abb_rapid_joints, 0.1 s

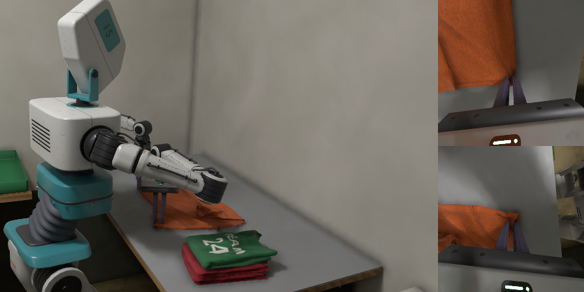R joints 68 38 -84 130 72 -95 34, 304 -116 15, 0 1 -100, -83 55 0, 12. L joints 84 50 -96 112 82 -81 -35, 419 212 15, 1 0 -100, -99 13 -1, 10. Torso joints 321. Base. Camera -509 -1384 725, 62 74 -27, 78 -63 8
T_ROB_R: MoveAbsJ [67.9,38.0,-83.6,130.4,72.0,-95.1,34.0], vmax, fine, tool0;
T_ROB_R: g_MoveTo 12.1;
T_ROB_L: MoveAbsJ [83.7,50.0,-95.9,111.6,82.0,-81.4,-34.9], vmax, fine, tool0;
T_ROB_L: g_MoveTo 9.9;
Set_torso [320.7];
Set_base [0.0,0.0,0.0];

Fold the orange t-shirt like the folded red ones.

T_ROB_R: MoveAbsJ [67.9,38.3,-83.5,129.9,72.0,-95.0,33.4], vmax, fine, tool0;
T_ROB_R: g_MoveTo 8.0;
T_ROB_L: MoveAbsJ [83.4,49.7,-96.0,110.8,81.8,-81.0,-35.4], vmax, fine, tool0;
T_ROB_L: g_MoveTo 6.9;
